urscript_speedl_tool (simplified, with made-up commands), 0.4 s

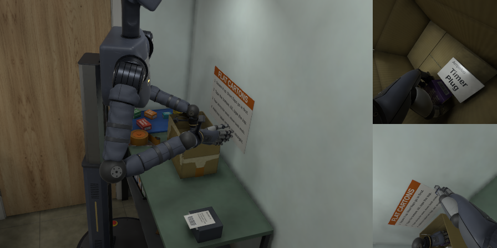R 169 769 1349, 2 4 100, 95 32 -3, 30, tips 56 104 74, 27 143 97, 4 154 102, -18 145 98, -40 125 83. L 133 1110 1687, 7 88 47, -27 -44 86, 56, tips 16 -14 124, 21 -86 126, 4 -84 125, -13 -81 122, -28 -82 109. Base. Camera 1153, 4 50 87, 100 -8 0

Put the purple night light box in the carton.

right: speedl(in_tool([0.000, 0.000, 0.000, 0.00, 0.00, 0.00]), a=5)
right: rq_move(176)
right: set_thumb([0.000, 0.000, 0.000])
right: set_index([0.000, 0.000, 0.000])
right: set_middle([0.000, 0.000, 0.000])
right: set_ring([0.000, 0.000, 0.000])
right: set_little([0.000, 0.000, 0.000])
left: speedl(in_tool([0.000, 0.000, 0.000, 0.00, 0.00, 0.00]), a=5)
left: rq_move(84)
left: set_thumb([-0.001, 0.046, 0.003])
left: set_index([0.000, -0.032, 0.001])
left: set_middle([-0.001, -0.026, 0.002])
left: set_ring([0.000, -0.020, 0.001])
left: set_little([0.000, -0.011, 0.000])
set_base([0.000, 0.000, 0.000])
